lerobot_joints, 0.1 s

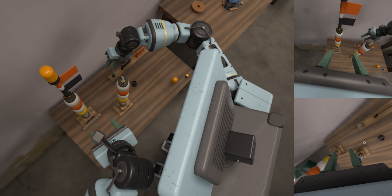R joints 123 43 -89 86 93 -66 -100, 651 -208 893, 31 32 -90, -54 -72 -44, 38. L joints 128 35 -52 123 77 -100 -124, 482 101 1127, 63 -31 -71, -44 -90 0, 60. Torso joints 329. Base. Camera 390 144 1698, 3 -33 -94, -89 -44 13
{"right_j1.pos": 123.4, "right_j2.pos": 43.4, "right_j3.pos": -88.5, "right_j4.pos": 85.6, "right_j5.pos": 92.5, "right_j6.pos": -65.9, "right_j7.pos": -100.4, "right_grip.pos": 35, "left_j1.pos": 127.7, "left_j2.pos": 34.9, "left_j3.pos": -51.8, "left_j4.pos": 123.1, "left_j5.pos": 76.8, "left_j6.pos": -100.0, "left_j7.pos": -123.9, "left_grip.pos": 55, "t1.pos": 328.6, "forward.pos": 0.0, "left.pos": 0.0, "turn_left.pos": 0.0}

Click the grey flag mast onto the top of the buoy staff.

{"right_j1.pos": 118.0, "right_j2.pos": 46.4, "right_j3.pos": -88.9, "right_j4.pos": 87.7, "right_j5.pos": 87.1, "right_j6.pos": -58.8, "right_j7.pos": -115.2, "right_grip.pos": 35, "left_j1.pos": 127.7, "left_j2.pos": 34.9, "left_j3.pos": -51.8, "left_j4.pos": 123.1, "left_j5.pos": 76.8, "left_j6.pos": -100.1, "left_j7.pos": -123.9, "left_grip.pos": 55, "t1.pos": 328.5, "forward.pos": -0.1, "left.pos": 0.1, "turn_left.pos": 0.0}
